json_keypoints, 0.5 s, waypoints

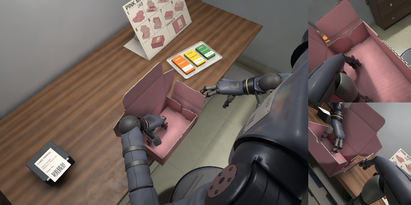R 281 -200 886, 32 15 -93, 85 39 36, 96, tips 15 -8 124, 23 104 125, 6 103 126, -9 41 66, -21 39 60. L 396 31 796, -10 -1 -99, -2 100 -1, 83, tips 14 3 124, 24 -94 125, 6 -95 123, -10 -41 61, -22 -40 55. Base. Camera 136 355 1648, 36 -43 -83, -78 -63 -2
{"right": {"points": [242.1, -218.3, 998.6, 231.4, -222.5, 865.8, 330.2, -177.9, 907.1], "thumb": [14.8, -8.3, 124.0], "index": [23.4, 103.7, 125.0], "middle": [6.2, 102.6, 125.6], "ring": [-9.5, 40.6, 66.2], "little": [-21.3, 39.0, 59.6]}, "left": {"points": [408.5, 33.0, 915.7, 395.5, 82.8, 795.7, 397.1, -20.0, 796.9], "thumb": [14.4, 3.4, 124.2], "index": [23.8, -94.1, 125.5], "middle": [6.5, -94.8, 123.5], "ring": [-10.2, -41.1, 60.8], "little": [-21.6, -40.2, 55.0]}, "base": [0.0, 0.0, 0.000]}

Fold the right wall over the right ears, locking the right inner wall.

{"right": {"points": [270.2, -218.6, 1007.7, 272.2, -216.6, 881.9, 326.8, -170.1, 906.4], "thumb": [15.0, 14.7, 124.4], "index": [24.1, 80.3, 125.4], "middle": [6.1, 81.6, 125.0], "ring": [-9.5, 40.7, 66.3], "little": [-20.6, 39.1, 58.0]}, "left": {"points": [408.1, 35.6, 903.0, 393.5, 85.8, 783.7, 394.6, -15.3, 783.9], "thumb": [15.4, 1.0, 124.6], "index": [23.8, -95.1, 125.5], "middle": [6.7, -94.1, 124.9], "ring": [-10.2, -40.1, 63.3], "little": [-20.6, -39.1, 57.0]}, "base": [0.2, 0.0, 0.000]}
